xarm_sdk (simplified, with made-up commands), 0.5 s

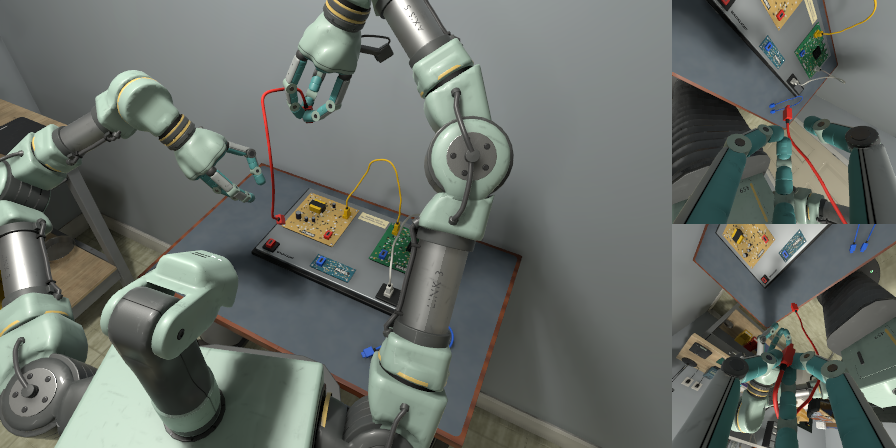R 458 -52 1379, 0 37 -93, -100 0 0, 7, tips 0 -10 147, 6 11 146, -6 10 146. L 442 63 1199, 5 -62 -79, 81 -44 40, 18, tips 0 34 146, 8 -4 147, -7 -4 147. Base. Camera -158 -182 1744, 70 9 -71, 14 -99 1
right.set_servo_cartesian([458.2, -52.3, 1378.6, -179.9, 21.8, -90.2])
right.set_gripper_position(39)
right.move_thumb(0.0, -9.5, 146.6)
right.move_index(6.3, 10.6, 146.2)
right.move_middle(-5.9, 10.3, 146.2)
left.set_servo_cartesian([441.7, 63.1, 1198.7, 153.3, 28.4, 48.1])
left.set_gripper_position(107)
left.move_thumb(0.0, 34.0, 146.4)
left.move_index(7.6, -4.4, 146.9)
left.move_middle(-7.1, -4.1, 146.5)
base.move(0.0, 0.0, 0.0)

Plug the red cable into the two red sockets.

right.set_servo_cartesian([458.2, -52.2, 1378.7, -179.9, 21.8, -90.2])
right.set_gripper_position(152)
right.move_thumb(0.0, 26.9, 116.0)
right.move_index(-7.1, -14.7, 130.9)
right.move_middle(6.0, -18.6, 130.5)
left.set_servo_cartesian([429.9, 43.9, 1200.7, 153.3, 3.1, 18.9])
left.set_gripper_position(106)
left.move_thumb(0.0, 34.4, 146.4)
left.move_index(7.1, -4.6, 146.1)
left.move_middle(-6.8, -4.3, 146.4)
base.move(-0.1, 0.0, 0.0)
